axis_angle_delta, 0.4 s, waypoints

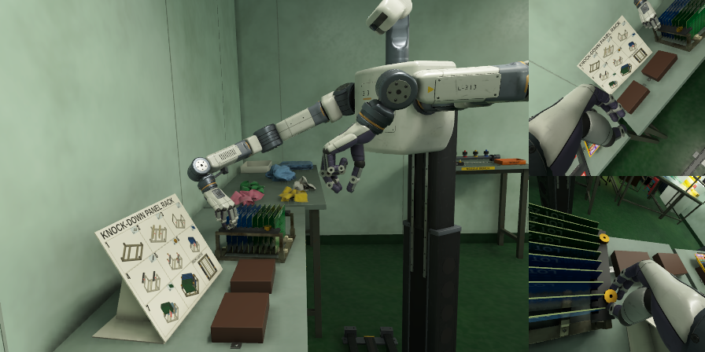R 552 -287 951, -8 -11 -99, -38 92 -7, 14, tips 14 31 124, 23 64 125, 6 55 123, -10 43 56, -22 41 51. L 481 300 1175, 0 0 -100, -65 76 0, 11, tips 15 -34 124, 24 -60 126, 7 -60 126, -10 -40 66, -22 -39 59. Base. Camera 965 961 1336, -41 -90 -16, -91 42 -5

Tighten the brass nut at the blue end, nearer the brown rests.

right position: -0.2 0.1 0.0; rotation: 0.06 0.13 0.99 3.8; gripper: 0.0; thumb: 0.9 2.9 -1.2; index: -0.2 -1.8 -0.7; middle: 0.0 -0.4 -0.2; ring: 0.0 0.0 0.0; little: 0.0 0.0 0.0
left position: -0.1 0.0 0.0; rotation: -0.12 -0.99 0.05 0.1; gripper: 1.2; thumb: 0.0 0.1 0.0; index: 0.0 -0.1 0.0; middle: 0.0 0.0 0.0; ring: 0.0 0.0 0.0; little: 0.1 -0.1 0.0
base: 0.0 0.0 0.0
